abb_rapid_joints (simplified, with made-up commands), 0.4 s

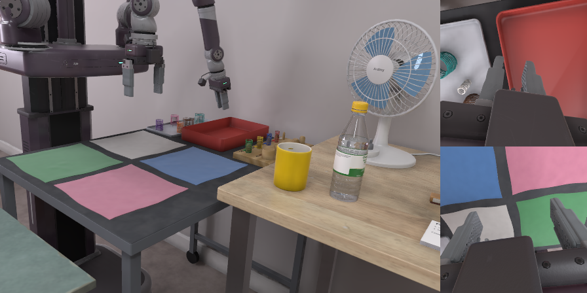R joints -31 22 16 115 0 27 31, 350 -12 245, 0 0 -100, 0 -100 0, 94. L joints 70 22 60 83 -1 0 2, 195 555 111, 9 26 -96, 94 -34 0, 27. Torso joints 819. Base. Camera 1158 -701 421, -58 76 -30, 78 62 7
T_ROB_R: MoveAbsJ [-31.1,21.6,16.5,114.7,0.1,27.4,31.1], v10, fine, tool0;
T_ROB_R: g_MoveTo 94.0;
T_ROB_L: MoveAbsJ [69.8,21.7,60.0,82.6,-1.3,-0.2,1.7], v10, fine, tool0;
T_ROB_L: g_MoveTo 27.2;
Set_torso [818.9];
Set_base [0.0,0.0,0.0];

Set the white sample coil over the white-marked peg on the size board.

T_ROB_R: MoveAbsJ [-31.2,23.9,12.6,117.0,0.0,26.5,31.2], v40, fine, tool0;
T_ROB_L: MoveAbsJ [81.5,0.1,87.1,75.4,-4.8,1.8,5.3], v300, fine, tool0;
T_ROB_L: g_MoveTo 30.2;
Set_torso [820.2];
Set_base [0.1,-0.1,0.0];
